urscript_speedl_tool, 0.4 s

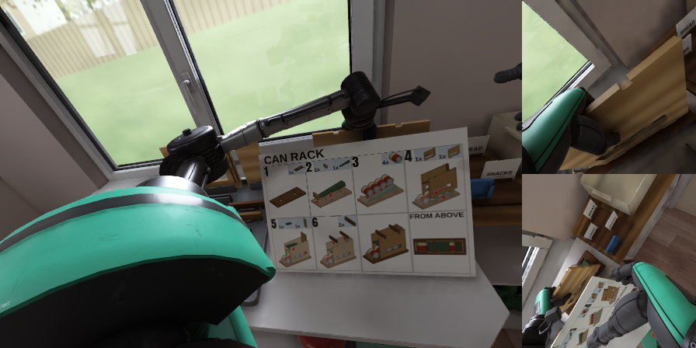R 339 181 327, -71 47 52, 63 75 19, 96, tips 15 -12 123, 21 106 124, 4 106 125, -13 107 122, -28 104 102. L 200 350 525, -1 100 -2, -32 -2 -95, 4, tips 15 -31 125, 21 -49 125, 4 -50 124, -13 -48 122, -27 -49 110. Base. Head 63 27. Camera 521, -14 54 83, 97 25 0

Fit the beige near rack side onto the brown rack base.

speedl(in_tool([0.000, 0.000, 0.000, 0.00, 0.00, 0.00]), a=5) # right
rq_move(0) # right
set_thumb([0.000, 0.000, 0.000]) # right
set_index([0.000, 0.000, 0.000]) # right
set_middle([0.000, 0.000, 0.000]) # right
set_ring([0.000, 0.000, 0.000]) # right
set_little([0.000, 0.000, 0.000]) # right
speedl(in_tool([0.002, 0.001, 0.017, -0.01, -0.02, 0.00]), a=5) # left
rq_move(255) # left
set_thumb([0.000, 0.000, 0.000]) # left
set_index([0.000, 0.000, 0.000]) # left
set_middle([0.000, 0.000, 0.000]) # left
set_ring([0.000, 0.000, 0.000]) # left
set_little([0.000, 0.000, 0.000]) # left
set_base([0.000, 0.000, 0.000])
set_head([0.00, 0.00])
